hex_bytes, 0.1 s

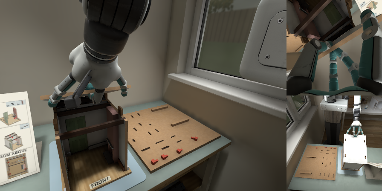R -135 125 362, -39 69 61, -34 -73 59, 4, tips 0 -20 147, 89 -30 145, 6 1 143, -5 1 144, -90 -29 145. Base. Camera 469, 2 36 93, 100 -5 0

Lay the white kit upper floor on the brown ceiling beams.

7FD7AA8217F17FF7FCF83800800800800800800800800800800800800800800800800800800
